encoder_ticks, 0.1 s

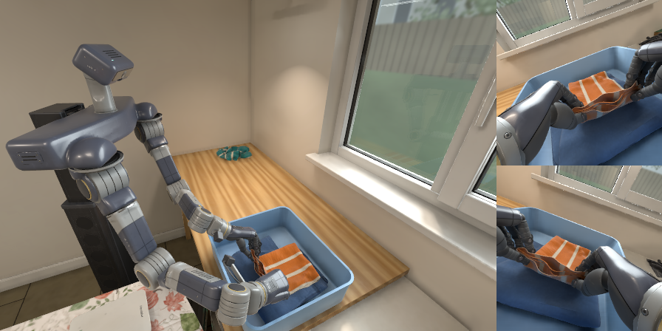R joints 37 33 0 68 54 -86 -48, 549 -331 876, 9 44 -89, 91 33 26, 0, tips 15 36 125, 22 52 126, 1 50 126, -13 47 122, -28 49 109. L joints -49 39 -17 61 -40 -72 93, 509 -214 876, 35 -27 -89, -91 -33 -26, 0, tips 15 -37 125, 21 -51 126, 5 -53 127, -13 -47 122, -27 -49 110. Torso joints 592. Base. Camera 440 -788 1542, 7 88 -46, 100 -8 0
2466,2422,2044,2826,2668,1066,1503,0,15,36,125,22,52,126,1,50,126,-13,47,122,-28,49,109,1496,2489,1853,2738,1595,1225,3109,0,15,-37,125,21,-51,126,5,-53,127,-13,-47,122,-27,-49,110,592,0,0,2048

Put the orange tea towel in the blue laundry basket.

2476,2408,2045,2829,2662,1061,1489,0,19,69,110,19,32,117,5,39,120,-13,47,122,-28,50,109,1484,2481,1852,2729,1594,1227,3130,0,19,-71,109,19,-31,117,5,-40,120,-13,-47,122,-27,-50,110,592,0,0,2048
